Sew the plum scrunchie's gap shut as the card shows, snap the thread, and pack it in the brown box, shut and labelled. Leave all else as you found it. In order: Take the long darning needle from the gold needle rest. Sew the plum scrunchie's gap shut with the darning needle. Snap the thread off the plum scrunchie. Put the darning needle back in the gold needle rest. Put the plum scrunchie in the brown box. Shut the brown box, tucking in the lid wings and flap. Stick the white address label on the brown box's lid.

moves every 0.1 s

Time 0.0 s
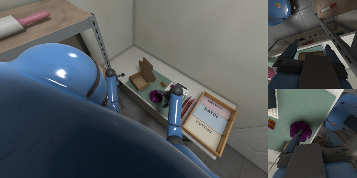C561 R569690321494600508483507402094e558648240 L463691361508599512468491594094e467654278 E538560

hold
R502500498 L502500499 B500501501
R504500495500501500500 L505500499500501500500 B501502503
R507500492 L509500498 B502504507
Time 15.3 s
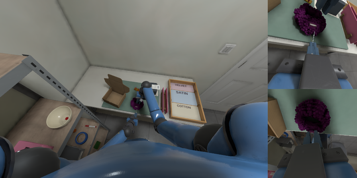C555 R512703345476595481597523493014e546650279 L508719323532555577595480474000e437655224 E493555

L501499503500499500500
L503498507501499500500
L503498510502499500500
R500500500 L503497511503499500500
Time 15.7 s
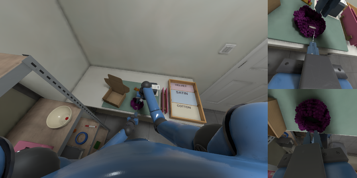C555 R512703345476595481597523493014e546650279 L509718325531554578595481475000e439656226 E493555

L503496512504500499500
L502497512504500499500
L502496512504500499500
R500503498 L503495512504500499500
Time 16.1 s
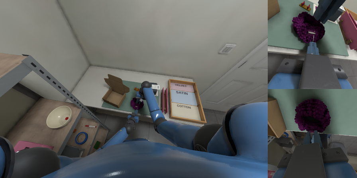C555 R512703345476595481597523493014e546650279 L510717331532549581595481474000e442656229 E493555

R500506497 L502496510504500500500
R499509495500499500500 L501497507503500500500
R499512493 L501498505
R499511494
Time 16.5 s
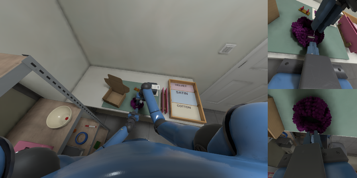C555 R512707343476595480597523494014e546651277 L510716334532545583595482473000e443656230 E493555

R500507496 L500499500
R500503498
hold
hold
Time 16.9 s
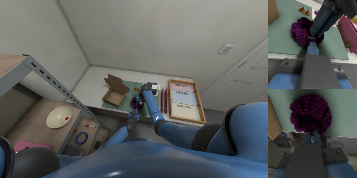C555 R512709342476595480597523494014e546651276 L510715334532545583595482473000e443656230 E493555

R500500500500500500486
hold
hold
R500499500
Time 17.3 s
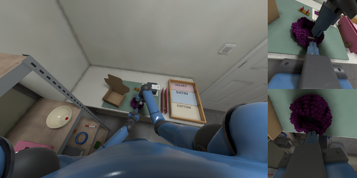C555 R512709342476595480597523494001e546651276 L510715334532545583595482473000e443656230 E493555

hold
hold
L500500500
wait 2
L500500500500500500532
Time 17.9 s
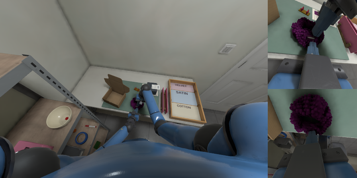C555 R512709342476595480597523494000e546651276 L510715334532545583595482473000e443656230 E493555

hold
hold
hold
hold
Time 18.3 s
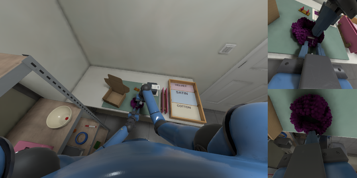C555 R512709342476595480597523494000e546651276 L510715334532545583595482473032e443656230 E493555

hold
R501499501
R501498503
R501496507
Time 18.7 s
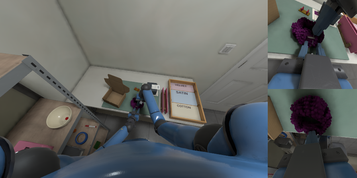C555 R512708343476595480597523494000e546651277 L510715334532545583595482473032e443656230 E493555

R502494512
R503491516 L500498500
R503488518501500500500 L500493499
R504482517505500499500 L499489503498499502500
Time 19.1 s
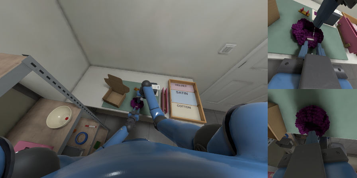C555 R513704350476595482597523494000e546649282 L510714334532546583595482474032e443656230 E493555

R505472515510501497500 L498487511494497504500
R505465514514502496500 L498487517490496506500
R505461514516503496500 L498488518488497508500
R505459513517503496500 L499494515489498507500
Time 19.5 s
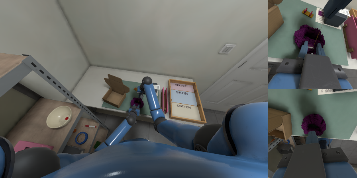C555 R515688357481598504598519495000e546650280 L509708342523560577597488480032e447656234 E493555

R505459513518503496500 L500502511493498504500
R505458513518503496500 L500508507
R505458513517503496500 L500511504
R504460513515502496500 L500511502
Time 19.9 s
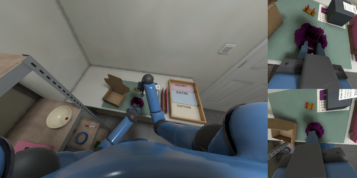C555 R518669362488594530599514496000e545651277 L509712344520564574598489482032e450656239 E493555

R504464512512502497500 L500508502
R504471511508501498500 L500505502
R503480510
R502487508 L500502501
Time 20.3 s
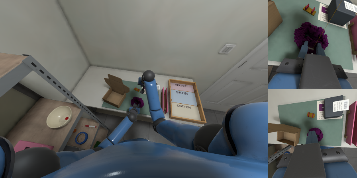C555 R519658367491591540599512496000e544650280 L509713345520563575598489482032e451656240 E493555

R501492506
R501495503
hold
hold
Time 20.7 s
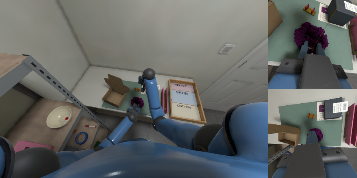C555 R519656368491591539599512496000e544649282 L510713345520563575598489482032e451656240 E493555

hold
hold
hold
hold
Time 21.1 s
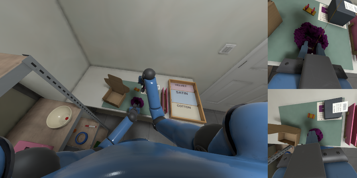C555 R519656368491591539599512496000e544649282 L510713345520563575598489482032e451656239 E493555

hold
R499505497498500501500 L500499499
R497512493495500501500 L499495498
R495522487491499502500 L499490496
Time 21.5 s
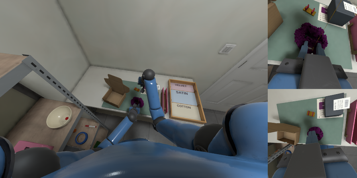C555 R518660365489593535599513495000e544649282 L509711344520564574598489482032e450656239 E493555

R492531480488498503500 L499485494502501499490
R491539475485497504500 L498486488507501497490
R490542473483497504500 L496490481511502495484
R489542472483497504500 L495493477514502493500
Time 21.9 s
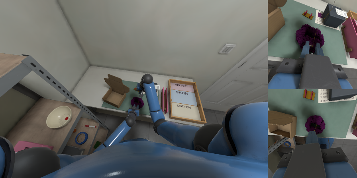C555 R514677355483598511598518496000e545651278 L508706338525553581597486479022e445656232 E493555

R489542471483497504500 L495494476515502492500
R490542472482497504500 L497496480512503493500
R490540474483498504500 L499498487508503495500
R492532477487498503500 L500499494
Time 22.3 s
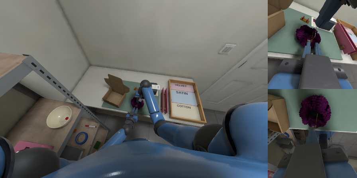C555 R510695343478596486597522494000e546652276 L507705330532538587595481473016e438655224 E493555

R495523481492498502500
R497515485
R498509488499500501500
R498504492
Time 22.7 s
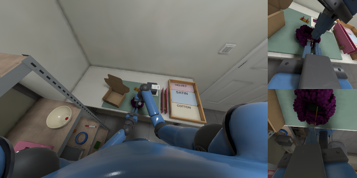C555 R508701336476595480597523494000e546653272 L507705330532538587595481473016e437655224 E493555

R499503496
hold
hold
R500500500 L500500500500500500484
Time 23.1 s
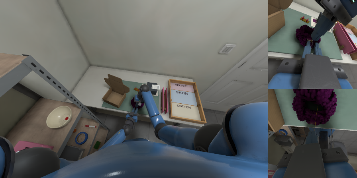C555 R508702336476595480597523494000e546653271 L507705330532538587595481473016e437655224 E493555

hold
hold
hold
hold
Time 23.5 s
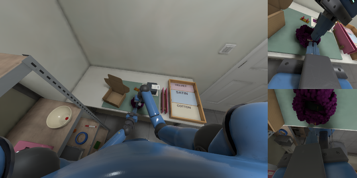C555 R508702336476595480597523494000e546653271 L507705330532538587595481473001e437655224 E493555

hold
hold
hold
R500499500500500500514
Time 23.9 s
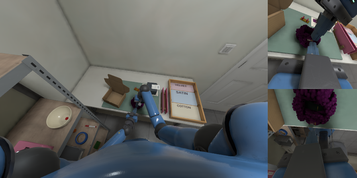C555 R508702336476595480597523494000e546653271 L507705330532538587595481473000e437655224 E493555

hold
hold
hold
hold
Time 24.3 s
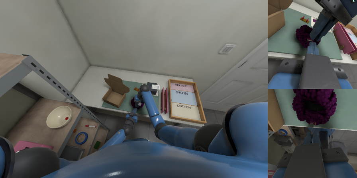C555 R508702336476595480597523494014e546653271 L507705330532538587595481473000e437655224 E493555

hold
R501500504 L500503499
R503500513 L500509496
R504500520 L499515494
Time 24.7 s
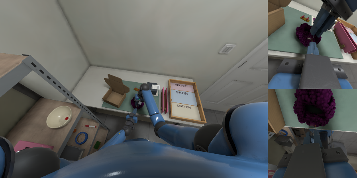C555 R509702340476595480597523495014e546652274 L507708329532538587595481473000e437655224 E493555

R504500523 L499518493
R503500517 L499518492
R502499508 L498517493
L499512495
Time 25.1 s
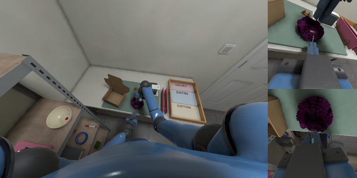C555 R510702345476595480597523495014e545650280 L506715326532538587595481473000e438655225 E493555

L500505497
hold
hold
hold
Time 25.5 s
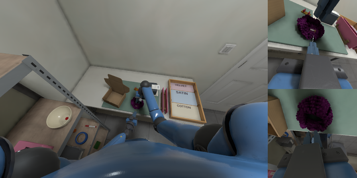C555 R510702345476595480597523495014e545650280 L506716326532538587595481473000e438655225 E493555

L499500501
L499500503500501500500
L499501506501503500500
L499501509500504500500
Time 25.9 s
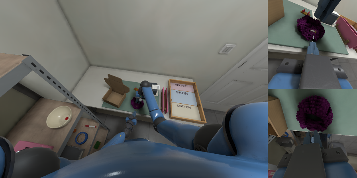C555 R510702345476595480597523495014e545650280 L506717328535537586594482470000e438656225 E493555

L499500510500503500500
L500497511500502500500
L502496511
L503494511500501500500
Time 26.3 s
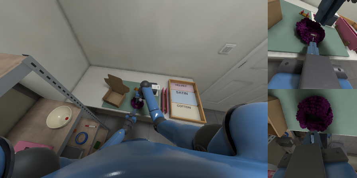C555 R510702345476595480597523494014e545650280 L506715333537537585593481468000e441656226 E493555

L502494510
L503494510
R499504499500501500500 L503494510
R499508498500502500500 L502495509
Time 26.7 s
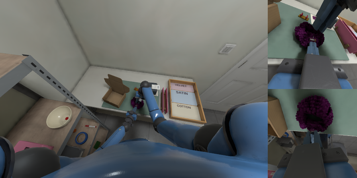C555 R510703345476595481597523493014e545650280 L507713337537537585593482467000e443656229 E493555

R499511497500503500500 L501497506
R498513498500503500500 L501498504
R498512498500503500500
R499509498500503500500
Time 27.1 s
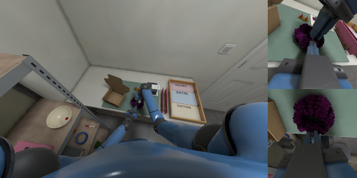C555 R509708344475595482597523489014e545651278 L508712339537537585593482467000e444656230 E493555

R499505498
hold
hold
R500499500500500500486
hold
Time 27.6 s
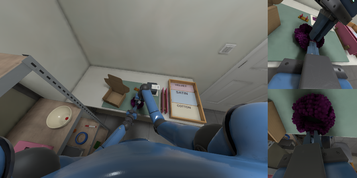C555 R509709344475595482597523488014e546651278 L507712339537537585593482467000e444656230 E493555

hold
hold
R500500500
hold
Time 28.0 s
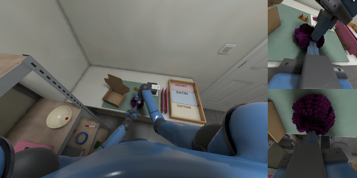C555 R509709344475595482597523488000e545651278 L507712339537537585593482468000e444656230 E493555

hold
L500499500500500500532
hold
hold
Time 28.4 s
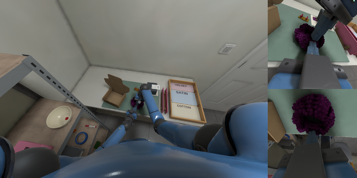C555 R509709344475595482597523488000e545651278 L507712339537538585593482468002e444656230 E493555

hold
hold
hold
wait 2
R500499501
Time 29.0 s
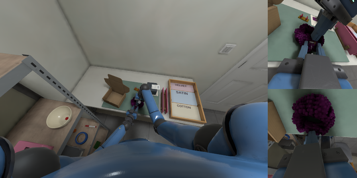C555 R509709344475595482597523488000e546651278 L507712339537537585593482467032e444656230 E493555

R501498503
R502496507
R503494511
R504491515 L500498500
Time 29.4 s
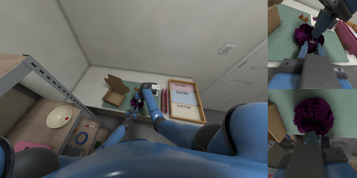C555 R510708347475595482597523488000e545650281 L507712339537537585593482468032e444656230 E493555

R505488518501500499500 L500496499
R505484517504500498500 L500493500499499501500
R504479513508501498500 L500492503496499502500
R503474510511502497500 L501493505494499504500
